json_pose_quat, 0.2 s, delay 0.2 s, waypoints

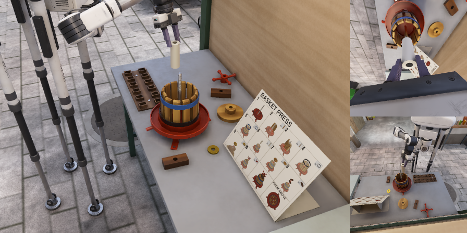R 624 -123 1163, 26 -22 -94, 65 76 0, 36. Base. Camera 782 -1337 1798, -10 76 -64, 99 12 -1
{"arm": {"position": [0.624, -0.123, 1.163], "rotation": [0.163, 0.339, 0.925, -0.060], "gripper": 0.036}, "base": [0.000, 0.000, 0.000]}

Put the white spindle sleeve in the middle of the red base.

{"arm": {"position": [0.630, -0.129, 1.161], "rotation": [0.160, 0.336, 0.926, -0.060], "gripper": 0.000}, "base": [0.000, 0.001, -0.001]}
